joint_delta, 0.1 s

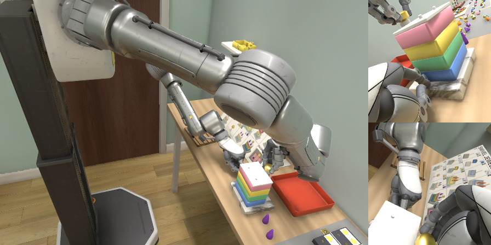R joints 62 70 -107 73 -18 42 71, 586 -396 965, -1 0 -100, 24 97 -1, 19, tips 16 32 134, 26 67 135, 6 68 135, -11 47 60. L joints 46 -4 -90 52 12 -15 60, 536 -273 816, -1 -27 -96, -59 78 -21, 0, tips 27 -85 102, 30 -119 131, 5 -44 71, -11 -41 63. Torso joints 910. Base. Camera 82 -842 1550, 30 76 -58, 94 -33 6

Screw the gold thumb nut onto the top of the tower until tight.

R493514506528510453525485t502531488i497484494m500486494r500499500 L511495481493524495500500t500500501i499507503m500500499r500500500 B500500500
